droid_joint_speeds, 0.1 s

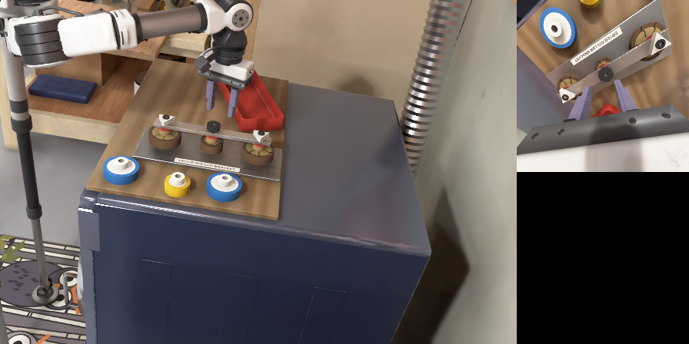R joints 68 111 -81 97 -68 96 140, 718 -135 141, 0 0 -100, -95 32 0, 42. Torso joints 677. Base. Camera 784 -1221 773, 3 81 -59, 99 7 15

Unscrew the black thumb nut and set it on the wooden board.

[0.00, -0.02, -0.01, 0.03, -0.02, -0.02, 0.02, 0.62, 0.002, 0.000, 0.000, 0.00]
